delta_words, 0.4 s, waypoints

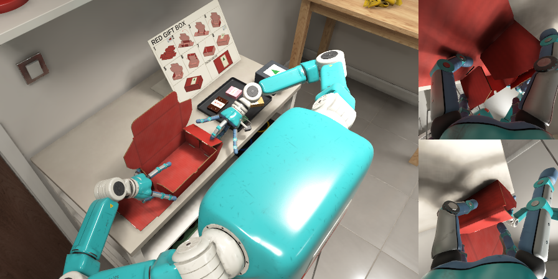R 2 957 813, -65 51 -57, -18 -82 -54, 53, tips 0 -33 123, 94 0 111, 0 33 123, -90 0 114. L -190 980 627, 50 69 52, -72 0 70, 126, tips 0 93 110, 42 0 121, 0 -76 123, -84 0 117. Base. Camera 1901, -1 76 64, 100 2 0

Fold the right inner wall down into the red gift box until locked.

R left 23 up 8 near 29 tipaway 9 cw 3 tipright 6 close 1t500500500i503500497m500501500r496500497 L left 1 down 4 tipaway 0t500498501i517500500m499505503r500500500 B500500500
